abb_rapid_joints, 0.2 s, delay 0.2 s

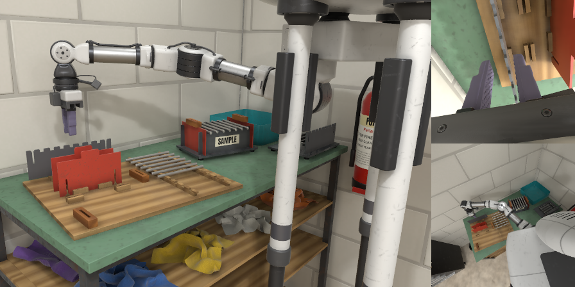R joints -30 102 -97 51 103 -92 -23, 630 551 154, 0 0 -100, -98 -21 0, 26. Torso joints 687. Base. Camera -523 687 413, 85 -46 -26, -47 -88 2
MoveAbsJ [-29.5,101.6,-96.9,50.5,103.1,-92.4,-22.7], vmax, fine, tool0;
g_MoveTo 26.0;
Set_torso [687.5];
Set_base [0.0,0.0,0.0];

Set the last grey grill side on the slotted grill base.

MoveAbsJ [-29.2,100.2,-97.1,51.2,102.0,-91.0,-22.5], vmax, fine, tool0;
Set_base [0.0,0.1,0.0];
